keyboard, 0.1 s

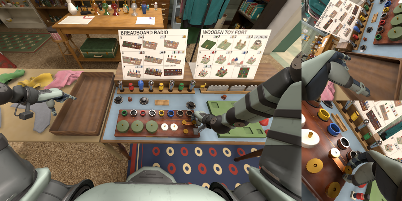R 246 587 282, 0 100 -1, -12 1 99, 17, tips 12 25 104, 20 55 105, 6 54 105, -9 36 47. L -380 422 283, 0 100 0, -52 0 -86, 61, tips 12 11 103, 13 -89 104, 5 -36 62, -9 -34 55. Base. Camera 1398, 0 80 59, 100 0 0

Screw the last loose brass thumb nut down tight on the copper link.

R> d1 e7 x14
